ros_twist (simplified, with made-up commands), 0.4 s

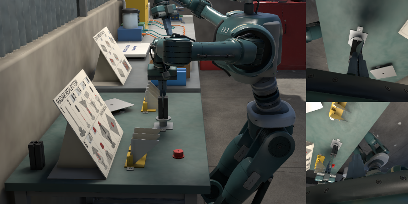R 344 -248 354, -24 25 -94, -71 -70 0, 0. L 360 58 163, 1 -33 -94, 100 1 1, 1. Base. Camera 260 1831 664, 8 -95 -29, -100 -7 -2

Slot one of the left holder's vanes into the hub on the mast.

right_twist: {linear: {x: 0.000, y: 0.000, z: 0.000}, angular: {x: 0.00, y: 0.00, z: 0.00}}
right_gripper: {position: 0.000}
left_twist: {linear: {x: -0.001, y: 0.001, z: -0.084}, angular: {x: 0.01, y: -0.01, z: -0.01}}
left_gripper: {position: 0.000}
cmd_vel: {linear: {x: 0.000, y: 0.000}, angular: {z: 0.000}}
